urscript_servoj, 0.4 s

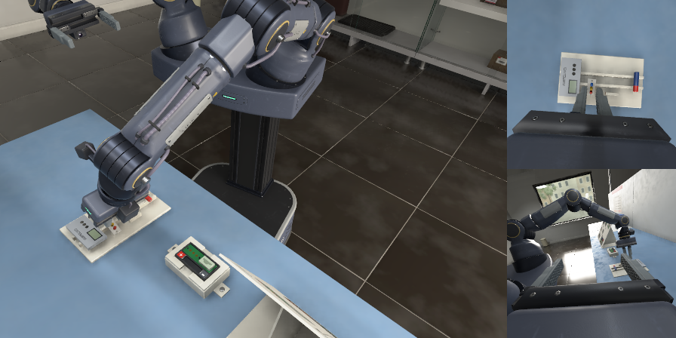R joints 50 24 -1 122 51 87 28, 325 -231 277, 29 95 -7, 95 -30 -11, 110. L joints -4 74 3 54 1 58 80, 609 27 52, -10 -40 -91, -97 26 0, 16. Torso joints 530. Base. Camera 947 460 636, -70 -28 -66, -43 90 7
servoj([0.8672, 0.4256, -0.0157, 2.1331, 0.8985, 1.5163, 0.4839]) # right
rq_move(0) # right
servoj([-0.0658, 1.2958, 0.0609, 0.9342, 0.0186, 1.0078, 1.4027]) # left
rq_move(217) # left
set_torso([0.530])
set_base([0.000, 0.000, 0.0000])

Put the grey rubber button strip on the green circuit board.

servoj([-0.0650, 1.3430, 0.0601, 0.9042, 0.0189, 1.0021, 1.3946]) # left
